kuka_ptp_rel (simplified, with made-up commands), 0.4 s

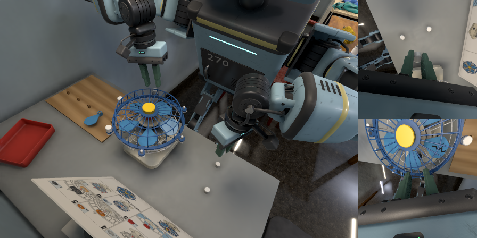R joints 136 49 -90 124 -71 81 -121, 405 -148 253, 1 23 -97, 28 -93 -22, 26. L joints 132 38 -98 114 100 -85 142, 449 142 187, 0 -1 -100, 92 -39 1, 17. Torso joints 381. Base. Camera 789 165 644, -59 -31 -75, -55 83 10

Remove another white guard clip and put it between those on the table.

R: PTP_REL {A1 1.22, A2 -0.44, A3 -2.42, A4 7.69, A5 -2.33, A6 5.70, A7 -2.67}
R: GRIP(29.4)
L: PTP_REL {A1 -9.43, A2 0.70, A3 -6.28, A4 0.33, A5 -11.93, A6 7.56, A7 -12.13}
L: GRIP(0.0)
SET_torso({t1 2.1})
